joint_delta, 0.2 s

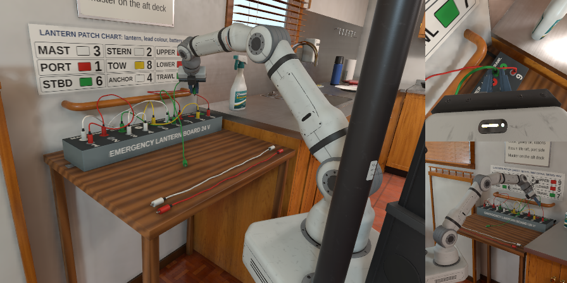R joints -19 40 61 -34 55 55, 806 149 188, 56 -29 -78, -40 -91 5, 13. Torso joints 382. Base. Camera -376 521 392, 87 -35 -33, -35 -93 6

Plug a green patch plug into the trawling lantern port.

R499508554468444584493 B500500500
